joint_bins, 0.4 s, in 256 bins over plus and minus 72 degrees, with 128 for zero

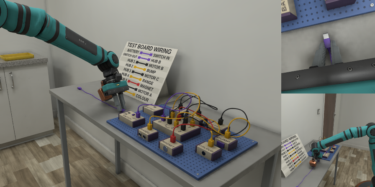R joints 16 14 105 -29 69 -65, 674 -284 777, -22 -40 -89, -88 48 0, 14. Camera -285 -760 1199, 88 35 -31, 37 -93 0

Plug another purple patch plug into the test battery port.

134 120 125 137 125 126 0
